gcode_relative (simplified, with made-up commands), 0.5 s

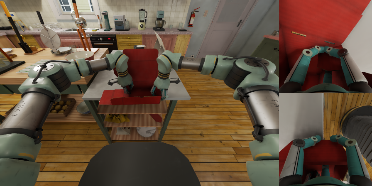R 540 -131 863, 0 0 -100, -88 47 0, 30, tips 0 -23 147, 20 12 146, -20 12 146. L 595 81 856, 11 -8 -99, 61 79 0, 1, tips 0 2 144, 2 -7 145, -14 7 144. Base. Head 0 42. Camera 105 -1 1285, 74 0 -67, 0 -100 0

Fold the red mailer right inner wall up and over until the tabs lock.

T1 G91 G1 X0.2 Y0.5 Z-0.2 A0.0 B0.0 C0.0 S30.5
T2 G91 G1 X0.4 Y0.3 Z-0.2 A0.0 B0.0 C0.0 S36.4
